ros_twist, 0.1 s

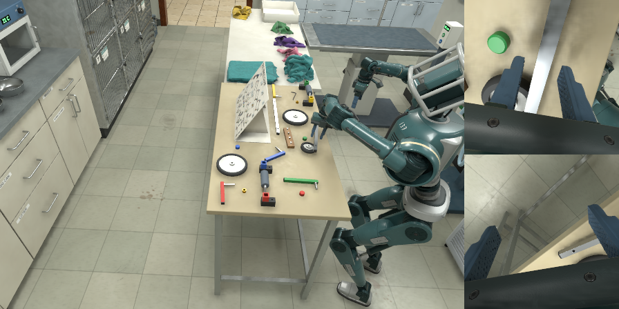R 362 -301 995, 0 1 -100, 2 100 0, 95. L 471 -74 863, 8 10 -99, -94 -31 -11, 38. Base. Camera 171 1317 1882, 38 -65 -66, -85 -53 4

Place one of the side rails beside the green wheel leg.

right_twist: {linear: {x: 0.000, y: 0.000, z: 0.000}, angular: {x: 0.00, y: 0.00, z: 0.00}}
right_gripper: {position: 0.095}
left_twist: {linear: {x: 0.002, y: 0.005, z: -0.032}, angular: {x: 0.00, y: 0.00, z: 0.00}}
left_gripper: {position: 0.038}
cmd_vel: {linear: {x: 0.000, y: 0.000}, angular: {z: 0.00}}
